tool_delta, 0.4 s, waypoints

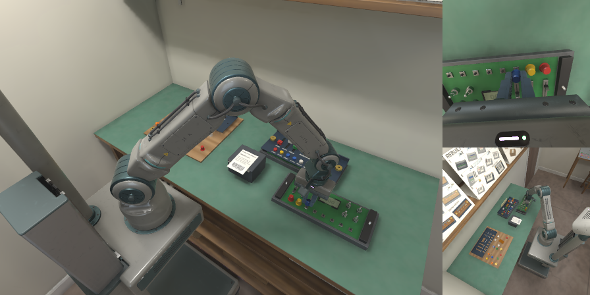R 255 749 496, 0 100 0, -80 0 60, 15. Base. Camera 820, -4 69 72, 100 6 0

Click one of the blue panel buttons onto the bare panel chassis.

R500500518500500500485 B500500500
